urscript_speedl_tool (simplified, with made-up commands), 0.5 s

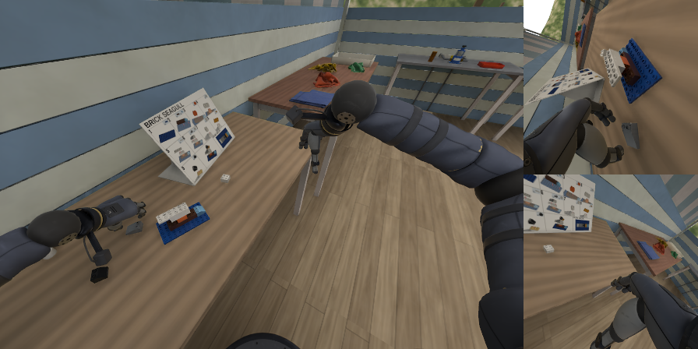R 137 319 433, 0 100 0, -11 0 99, 96, tips 15 -12 123, 21 106 124, 4 106 125, -13 107 122, -28 104 102. L -428 505 339, -41 86 31, -59 0 -81, 44, tips 15 -17 124, 24 -76 125, 6 -76 125, -10 -40 66, -22 -39 59. Base. Camera 561, 0 67 74, 100 0 0

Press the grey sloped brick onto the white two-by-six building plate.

right: speedl(in_tool([0.000, 0.000, 0.000, 0.00, 0.00, 0.00]), a=5)
right: rq_move(0)
right: set_thumb([0.000, 0.000, 0.000])
right: set_index([0.000, 0.000, 0.000])
right: set_middle([0.000, 0.000, 0.000])
right: set_ring([0.000, 0.000, 0.000])
right: set_little([0.000, 0.000, 0.000])
left: speedl(in_tool([-0.004, -0.003, -0.001, -0.26, 0.33, -0.54]), a=5)
left: rq_move(139)
left: set_thumb([0.000, 0.000, 0.000])
left: set_index([0.000, 0.000, 0.000])
left: set_middle([0.000, 0.000, 0.000])
left: set_ring([0.000, 0.000, 0.000])
left: set_little([0.000, 0.000, 0.000])
set_base([0.000, 0.000, 0.000])
